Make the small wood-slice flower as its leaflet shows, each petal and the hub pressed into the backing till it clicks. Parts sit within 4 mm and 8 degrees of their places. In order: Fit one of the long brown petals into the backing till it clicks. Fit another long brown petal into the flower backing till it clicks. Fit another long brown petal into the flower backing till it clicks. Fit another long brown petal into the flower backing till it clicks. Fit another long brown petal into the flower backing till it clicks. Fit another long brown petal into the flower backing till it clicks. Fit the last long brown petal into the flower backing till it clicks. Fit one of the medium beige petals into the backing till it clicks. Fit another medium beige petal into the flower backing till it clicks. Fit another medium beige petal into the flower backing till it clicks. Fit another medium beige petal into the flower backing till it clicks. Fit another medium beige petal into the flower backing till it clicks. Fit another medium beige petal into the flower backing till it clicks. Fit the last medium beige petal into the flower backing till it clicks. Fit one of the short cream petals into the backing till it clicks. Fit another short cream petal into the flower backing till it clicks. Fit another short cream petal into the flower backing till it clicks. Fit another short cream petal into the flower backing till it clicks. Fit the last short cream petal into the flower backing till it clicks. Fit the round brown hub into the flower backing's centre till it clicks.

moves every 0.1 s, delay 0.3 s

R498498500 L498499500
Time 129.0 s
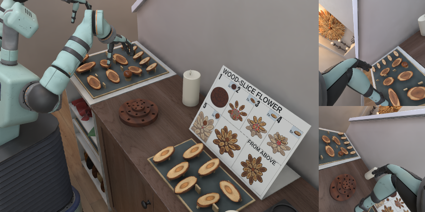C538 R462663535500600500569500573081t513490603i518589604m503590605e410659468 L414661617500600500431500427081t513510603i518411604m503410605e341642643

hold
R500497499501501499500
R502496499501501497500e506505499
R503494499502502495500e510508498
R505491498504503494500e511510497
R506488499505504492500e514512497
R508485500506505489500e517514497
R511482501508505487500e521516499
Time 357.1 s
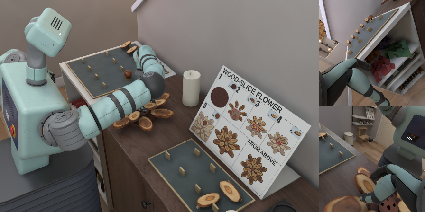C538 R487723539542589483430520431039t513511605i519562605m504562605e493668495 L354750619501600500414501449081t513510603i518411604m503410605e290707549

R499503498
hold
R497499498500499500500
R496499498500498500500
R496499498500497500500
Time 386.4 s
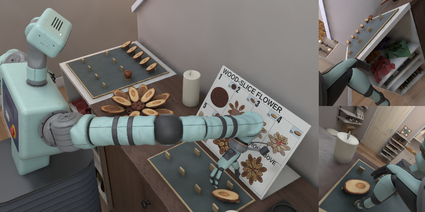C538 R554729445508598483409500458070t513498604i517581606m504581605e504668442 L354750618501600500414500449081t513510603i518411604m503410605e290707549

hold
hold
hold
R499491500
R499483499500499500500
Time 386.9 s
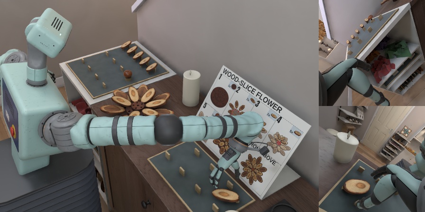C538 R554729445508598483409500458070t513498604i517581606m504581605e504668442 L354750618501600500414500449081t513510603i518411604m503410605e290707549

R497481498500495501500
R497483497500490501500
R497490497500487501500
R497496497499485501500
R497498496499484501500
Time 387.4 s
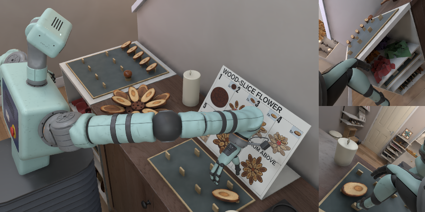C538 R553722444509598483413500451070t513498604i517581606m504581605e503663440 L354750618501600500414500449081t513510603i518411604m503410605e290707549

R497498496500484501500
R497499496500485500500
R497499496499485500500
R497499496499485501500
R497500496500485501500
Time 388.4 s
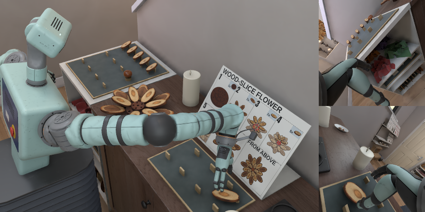C538 R551725441514598488453496412070t513498604i517581606m504581605e499658429 L354750618501600500414501449081t513510603i518411604m503410605e290707549

hold
hold
hold
hold
hold
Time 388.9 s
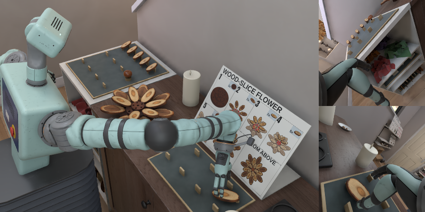C538 R551729441515598488454496411070t513498604i517581606m504581605e499661429 L354750618501600500414501449081t513510603i518411604m503410605e290707549

hold
R501507498500499500500t500505500i500496500m500495500
R503516498
R503519498500499500500t500505500i500496500m500495500
R502517498t500505500i500496500m500495500
R501513498500499499500t500505500i500496500m500495500
R501508498t500505500i500496500m500495500
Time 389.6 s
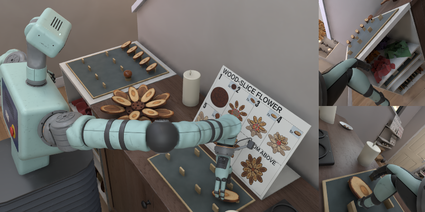C538 R552736440514598488455495411062t513503605i517577606m504576605e501665430 L354750618501600500414500449081t513510603i518411604m503410605e290707549

R500504498t500504500i500496500m500495500
Rt500504500i500496500m500495500
Rt500504500i500496500m500495500
R499498500t500504500i500496500m500495500
Rt500504500i500496500m500495500
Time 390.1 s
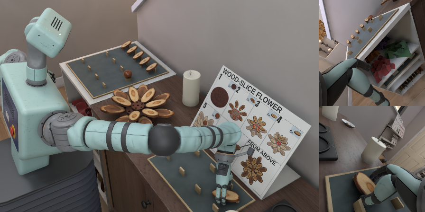C538 R553740439515598488456496410048t513509605i517571606m504569605e501667430 L354750618501600500414501449081t513510603i518411604m503410605e290707549

Rt500499500i500495500m499500500
Ri500495500
Ri501500500m500499500
Rt501512499i500495499m500495499
Rt502523496i500489498m501492498
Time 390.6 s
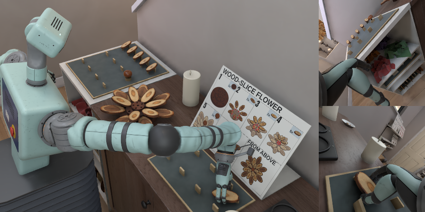C538 R553740439515598488456496411043t513510605i517565606m503566606e501667430 L354750618501600500414500449081t513510603i518411604m503410605e290707549

Rt502529493i499483496m500490497
hold
Rt502528493i499482496m500488497
hold
R499497500
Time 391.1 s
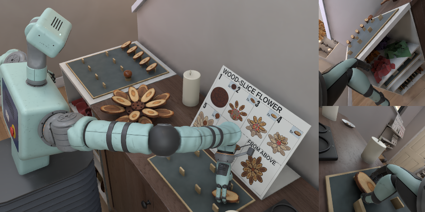C538 R553740439515598488456496411039t513513604i517565605m503564605e501667430 L354750618501600500414500449081t513510603i518411604m503410605e290707549

R499489500
R499479500
R499468499
R499459499
R495457499501496502500
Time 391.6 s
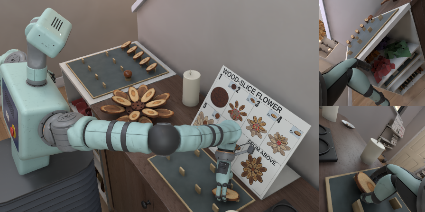C538 R553736440515598488456496410039t513513605i517564605m503564605e501665430 L354750618501600500414500449081t513510603i518411604m503410605e290707549

R491460499503491505500
R488475498504488507500
R486491498505486508500
R486498498505485508500
R486499498505485508500t501529492
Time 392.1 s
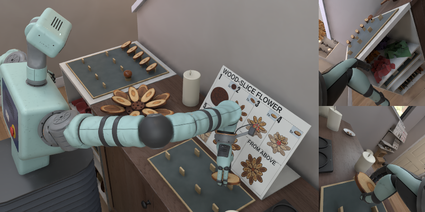C538 R550716439510599494467497406039t513513605i517564605m503564605e495654424 L354750618501600500414501449081t513510603i518411604m503410605e290707549

R486499498504484509500
R485499498503484510500
R485498499503485510500
R485498499503485509500
R485499499502485509500
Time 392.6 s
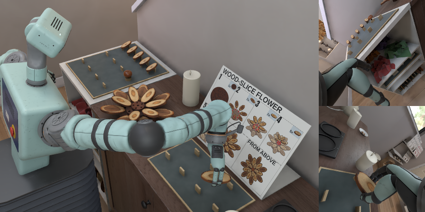C538 R542716439494600503497502400039t513513605i517564605m503564605e490652415 L354750618501600500414500449081t513510603i518411604m503410605e290707549

R486499499501485510500
R486498499501484510500
R486498499501485510500
R485499499500485510500
R485499500499485509500
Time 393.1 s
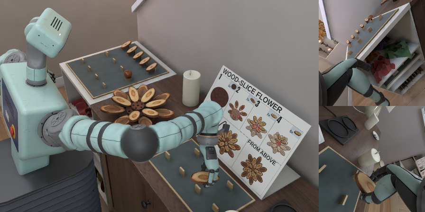C538 R533716438475597501526508404039t513513605i517564605m503564605e486652410 L354750618501600500414500449081t513510603i518411604m503410605e290707549

R487499500498486509500
R489499500498488508500
R491498500499491506500
R493498499500495504500
R496499499500498502500
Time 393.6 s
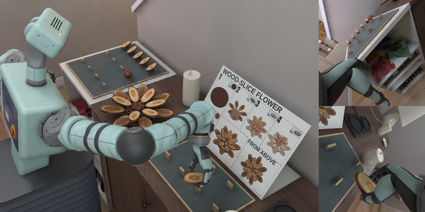C538 R526716438460591490550513414039t513513605i517564605m503564605e484652409 L354750618501600500414500449081t513510603i518411604m503410605e290707549

R499499500
hold
hold
hold
Rt500528492m501489497 B500504500
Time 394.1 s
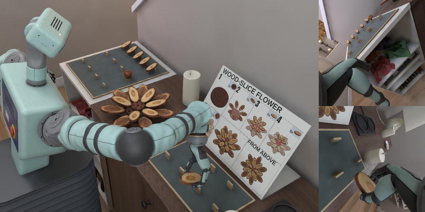C538 R524716438457589488553514417039t513513605i517564605m503564605e484652408 L354750618501600500414500449081t513510603i518411604m503410605e290707549

B500512500
B500520500
B500528500
R497496503 B500536500
B500543500
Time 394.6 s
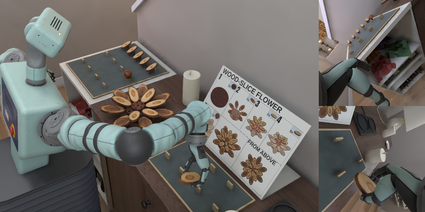C538 R522717441456589488553515417039t511513604i517564605m503564605e482652412 L352749622500600500414500449081t513510603i518411604m503410605e288707553

B500550500
B500555500
Rt503528492i500483496 B500560500
B500564501
B500566501
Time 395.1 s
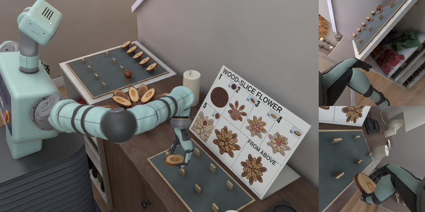C538 R509717463457589488553515417039t511513604i517564605m503564605e469652434 L338749644501600500414500449081t513510603i518411604m503410605e275707575

B500567500
B500569500
B500568500
B500567500
B500565500
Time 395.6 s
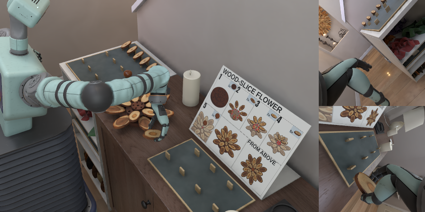C538 R490716496457589488553514417039t512513604i518564605m503564605e450652466 L319749676501600500414500449081t513510603i518411604m503410605e255707607

Rt504528493 B500561500
B500555500
B500551500
B500545501
B500538501
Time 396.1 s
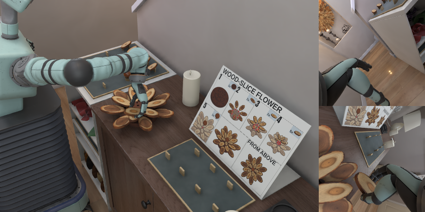C538 R471716526457589488553514417039t513513604i518564605m503564605e432652496 L301750706501600500414500449081t513510603i518411604m503410605e237707636

B500530500
B500522500
B500514500
B500506500
hold
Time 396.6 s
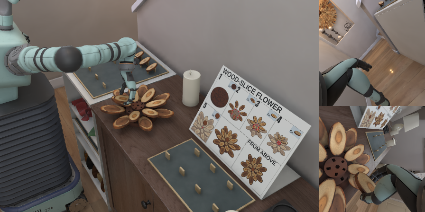C538 R461716543457589487553514417039t513513604i518564605m503564605e422652513 L290750723501600500414500448081t513510603i518411604m503410605e227707653

hold
R499507498
R498513498
R497515498500499499500e502509497
R498513498
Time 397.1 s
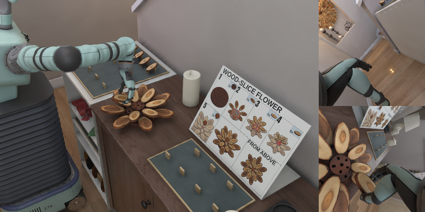C538 R461718544457589488553515417039t513513604i518564605m503564605e421652514 L290749724501600500414501448081t513510603i518411604m503410605e226707654

R499507497
R499501498501500500500
hold
hold
hold
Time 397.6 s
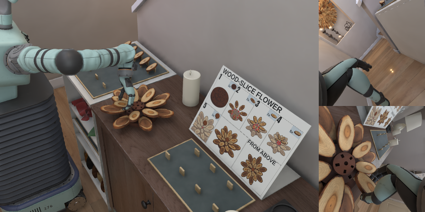C538 R460724543457590488554514417039t513513604i518564605m503564605e422655513 L290749724501600500414500448081t513510603i518411604m503410605e226707654

R499499500
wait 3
R498504500
R497509501499500499500
R498508501
R499505501
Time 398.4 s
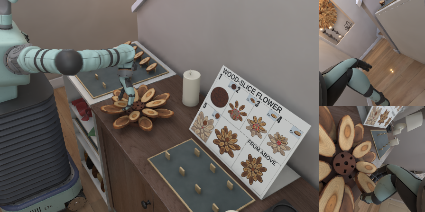C538 R460725543458590488554515417039t513513604i518564605m503564605e422655513 L290750724501600500414501448081t513510603i518411604m503410605e226707654

R499502500
R500501499
R501500498
R502499498500501500500
R503499498500504500500
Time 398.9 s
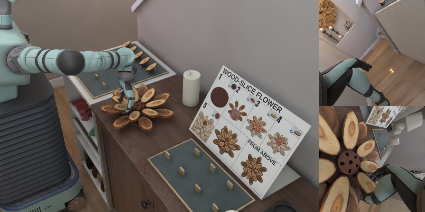C538 R460729543458590487554513417039t513513604i518564605m503564605e423656514 L290750724501600500414501448081t513510603i518411604m503410605e226707654

R502499499500504499500
R498500500497501496500
R495502502493499494500
R494503503492497492500
R493503503493496491500
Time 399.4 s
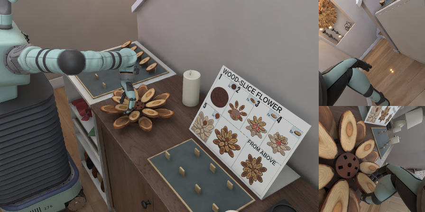C538 R461729543460591487551511415039t512512604i518563605m504564605e424656515 L290750724501600500414500448081t513510603i518411604m503410605e226707654

R494504502495497492500
R495504501497498494500
R497502500499499497500
R499500500500500499500
R499499500
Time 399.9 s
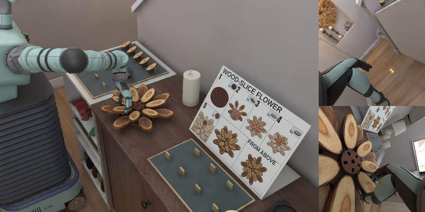C538 R459732544474593475556493418039t514512604i518564605m503564605e425656517 L290750724501600500414500448081t513510603i518411604m503410605e226707654

hold
Rt500522495i500487497m500492498
Rt500508499i500496499m500497499
Rt500499500i500501500m500501500
Rt500499500i500501500m500501500
Rt500498500i500501500m500502500
Rt500498500i500502500m500502500
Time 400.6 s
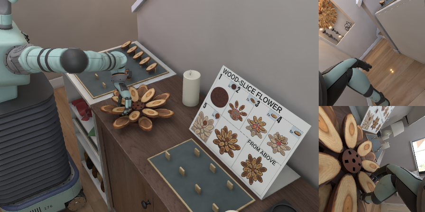C538 R459732544475594475556493417041t514512604i518565605m503565605e425656517 L290750724501600500414501448081t513510603i518411604m503410605e226707654

Rt500495500i500505500m500505500
Rt499494500i500508500m500506500
Rt499496500i500505500
Rt499499500
hold
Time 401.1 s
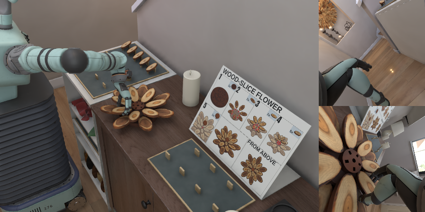C538 R459732544475593475556493418051t514506605i518571605m503570606e425656517 L290750724501600500414500448081t513510603i518411604m503410605e226707654

hold
R499497499
R499494499
R500491501501500500500
R502488506506502502500
R504488512512505503500
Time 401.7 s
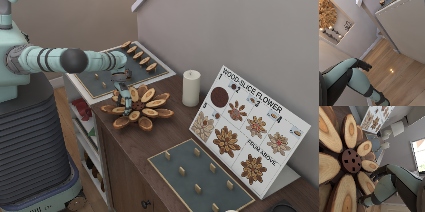C538 R459731544475594475556493418055t513505605i518573605m503572606e425656517 L290750724501600500414500448081t513510603i518411604m503410605e226707654

R506491518515506504500
R506494519515506504500
R505499515515506503500
R504505509514505503500
R502507504509503502500
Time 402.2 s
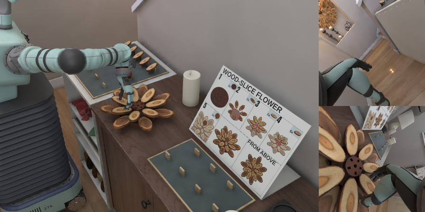C538 R461727552468595497549514414055t513505605i518573605m503572606e424655516 L290750724501600500414500448081t513510603i518411604m503410605e226707654

R500507500
R499507499
R499510499
R499510499m501502500
hold
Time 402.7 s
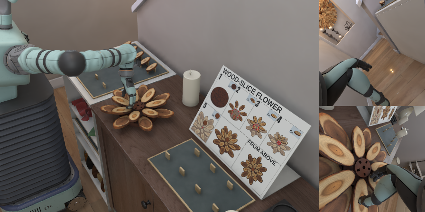C538 R463729555467594511544526414054t513505605i517572605m503571605e424657515 L289750724501600500414501448081t513510603i518411604m503410605e226707654

hold
R498494500501500501500t500499500i502503501m501504501
R498480502500500500500m501505501
R499470510500500498500m500502500
R498468521501500497500
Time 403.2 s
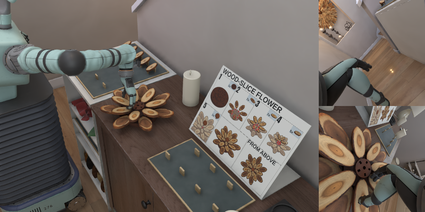C538 R463729555467594510544524414055t513505605i517573605m504573605e424657515 L290750724501600500414500448081t513510603i518411604m503410605e226707655

R499478535501500495500i499499500m499499500
R500491547501500493500e517491532
R501497553501500492500m500499500e518492537
R501498552502499491500e517496538
R499498551502499491500e515497539
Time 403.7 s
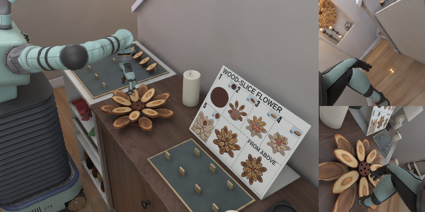C538 R463718571476596511546521414057t513505605i518574605m503575605e428652523 L290750724501600500414501448081t513510603i518411604m503410605e226707654

R499498551502500491500
R500499552502500491500
R500500552502499491500
R501499552502499491500
R501498551502500491500
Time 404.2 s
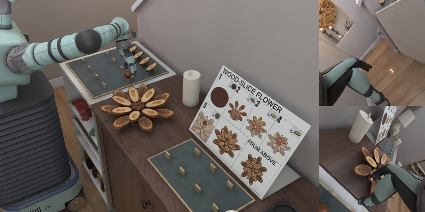C538 R464717600492599513550515414057t513504605i517574605m504574605e436651547 L290750724501600500414501448081t513510603i518411604m503410605e226707654

R500498551502500491500
R500499552502500491500
R501499551502499491500
R501499551502499490500
R501499551503500490500
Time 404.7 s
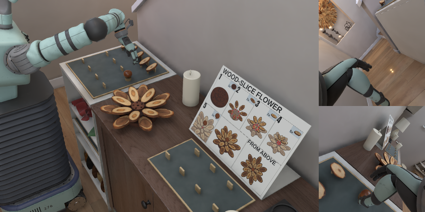C538 R465718630508599515552509415057t513504605i517574605m504574605e436652574 L290750724501600500414500448081t513510603i518411604m503410605e226707654

R501500550503500491500
R501505543502499492500
R501512532502499493500
R501515517
R501515504501499498500
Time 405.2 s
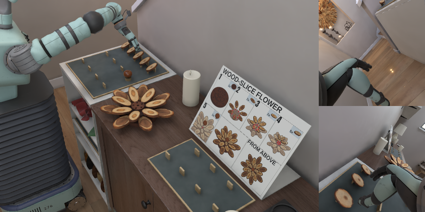C538 R466719658523596518553503415057t513504605i517574605m504574605e427659600 L290750724501600500414500448081t513510603i518411604m503410605e226707654

R501509499
hold
hold
hold
hold
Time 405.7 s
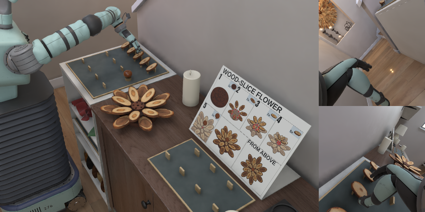C538 R466725663527594519554502416057t513504605i517574605m504574605e425665605 L290750724501600500414500448081t513510603i518411604m503410605e226706654

hold
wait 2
R503507500500501499500t500503500i500498500m500497500
R506515502499502498500t500505500i500496500m500495500
R506517503i500496500m500495500
R505516502t500505500i500496500m500495500
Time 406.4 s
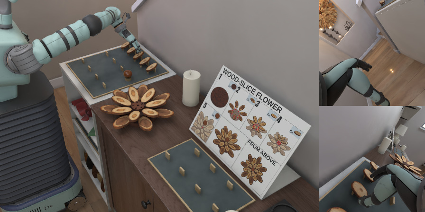C538 R467726663527594519554502416057t513505605i517574605m504574605e425666606 L290750724501600500414501448081t513510603i518411604m503410605e226707654

R504513500500500499500t500504500i500495500m500495500
R503508500t499504500m500495500
R501504500t499504500i500495500m500495500
Rt500504500i500495500m500495500
Rt500504500i500495500m500495500
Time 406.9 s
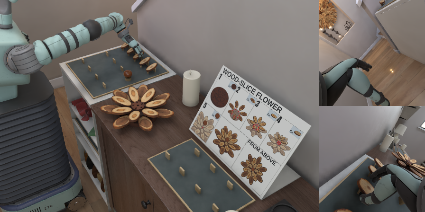C538 R470735665529594517553499415043t513511605i517567605m504566605e423674610 L290750724501600500414500448081t513510603i518411604m503410605e226707654

Rt500504500i500494500m500495500
Rt500504500i500494500m500495500
Rt500504500i500494500m500495500
Rt500500499i500494500m500500499
Rt500506499i500496499m500498499
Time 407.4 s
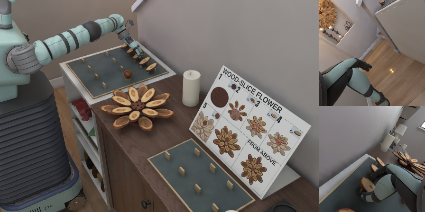C538 R470736665529594517553499415031t513516605i517560606m504559605e423675610 L290750724501600500414500448081t513510603i518411604m503410605e226707654

Rt501517496i500491497m500495498
Rt503527492i500486494m500492497
Rt503528491i500484494m500491497
Ri499483494m500490497
hold
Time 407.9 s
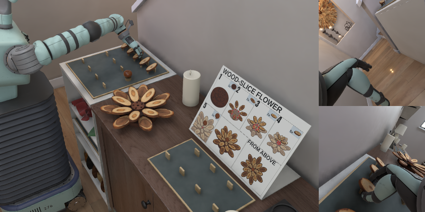C538 R470736665529594517553499415027t513518604i517556605m504557605e423675610 L290750724501600500414500448081t513510603i518411604m503410605e226707654

hold
R500489498
R500478498
R499468498
R498460497500501500500e500480496
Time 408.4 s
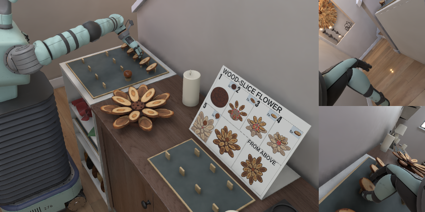C538 R470735665529594517553499415026t513519604i517556605m503557605e423673610 L290750724501600500414500448081t513510603i518411604m503410605e226707654

R495459488501505500500
R492463478501510500500
R488476468501514500500
R485491462502517500500
R485498461502518500500
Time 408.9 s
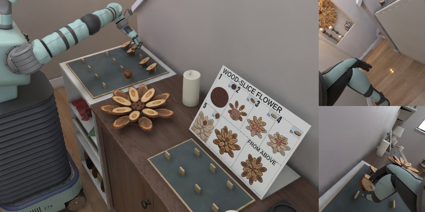C538 R469717662531594517548500412026t513519604i517556605m503557605e424660604 L290750724501600500414500448081t513510603i518411604m503410605e226707654

R485500461501519500500
R485500461501519500500
R484499460501518500500
R484499460501518500500
R485500461501519499500
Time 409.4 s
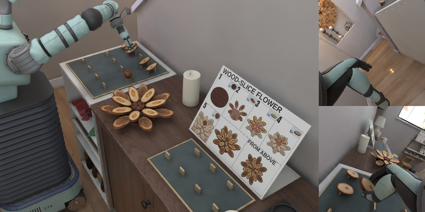C538 R461713642536593510518504402025t513519604i517556605m503557605e430652590 L290750724501600500414500448081t513510603i518411604m503410605e226707654

R485500461500519499500
R485500461500519500500e509503471
R485500461501519499500
R485500461500518499500
R485500460500518499500t501527491m501490496
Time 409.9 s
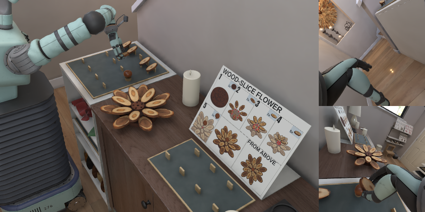C538 R453713621540592499484506402025t513519604i517556605m503557605e435650574 L290750724501600500414501448081t513510603i518411604m503410605e226707654

R485500461500519499500e502501470
R485500462500519499500
R486500462500518499500
R491500465500518499500
R497500468500519499500
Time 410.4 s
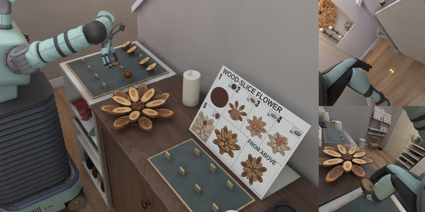C538 R444713599540591487452509413025t512519604i517556605m504557605e437652556 L290750724501600500414501448081t513510603i518411604m503410605e226707654

R505499473500519499500
R510499477499518498500
R513499479499518498500
R514499480499518498500
R514499480499518498500
